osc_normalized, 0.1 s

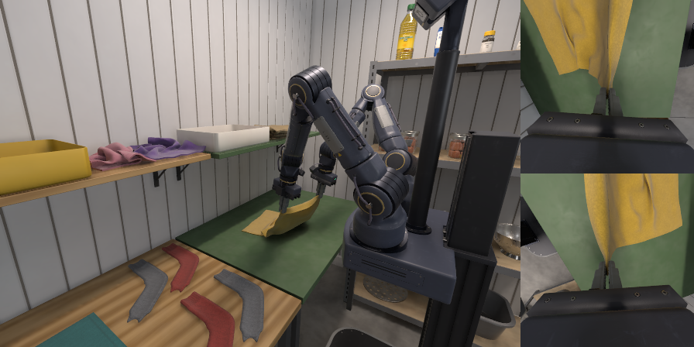R 371 -160 176, 16 -4 -99, 96 -22 17, 5. L 426 86 177, 16 -4 -99, -96 21 -17, 4. Base. Camera -37 904 585, 56 -79 -27, -82 -58 1

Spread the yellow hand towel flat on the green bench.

[0.000, 0.025, 0.116, 0.006, -0.003, 0.028, 0.88, -0.048, 0.034, 0.115, -0.002, 0.007, 0.039, 1.00, 0.000, 0.000, 0.000]
